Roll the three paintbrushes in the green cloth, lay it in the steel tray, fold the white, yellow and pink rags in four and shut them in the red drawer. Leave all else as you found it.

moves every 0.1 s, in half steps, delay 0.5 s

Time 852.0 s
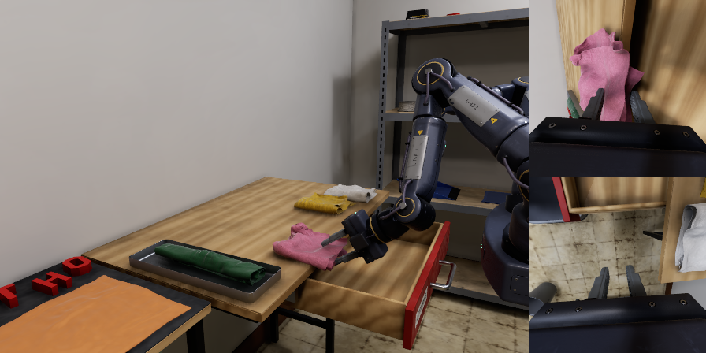C514 R628588571493600504415492551028e709521575 L534609476430557542549582470042e599509485

hold
L502498499500500500496
hold
L500498497500500500496
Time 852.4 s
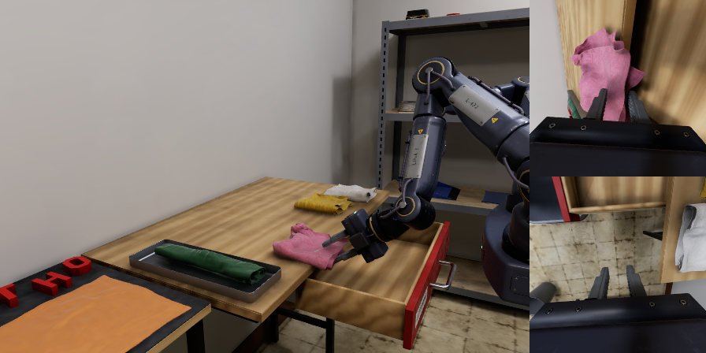C514 R628588571493600504415492551028e709521575 L534609476430557542549582470034e599509485

hold
L499500498501500502496
hold
L500500497500500500496
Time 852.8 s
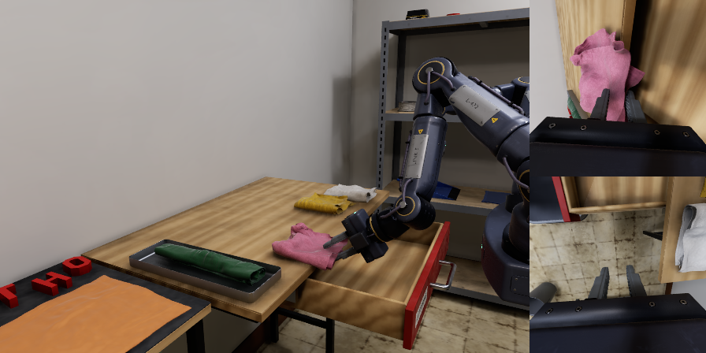C514 R628588571493600504415492551028e709521575 L534609476430558542549582470026e599509485

hold
L500498497502498499496
hold
L502500499500500500497
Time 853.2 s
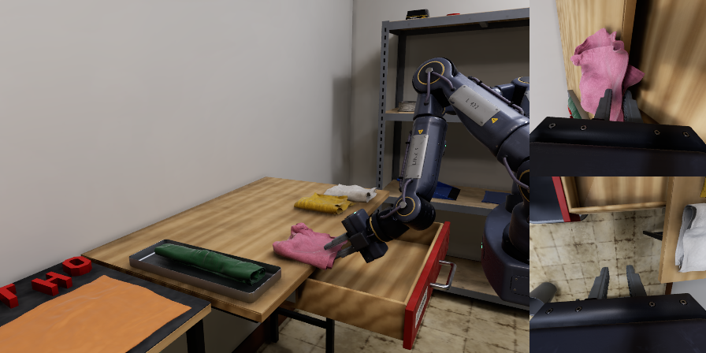C514 R628588571493600504415492551028e709521575 L534609476430557542549582470018e599509485

hold
L500500497500500500497
hold
hold
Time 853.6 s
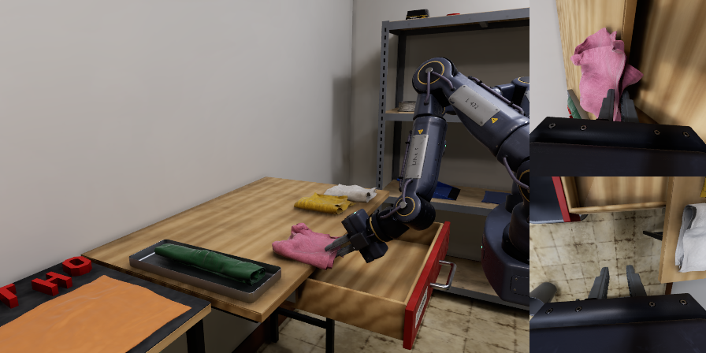C514 R628588571493600504415492551028e709521575 L534609476430557542549582471010e599509485

hold
L514506492498502497500
L526508488496504495506
L531510488496506495500
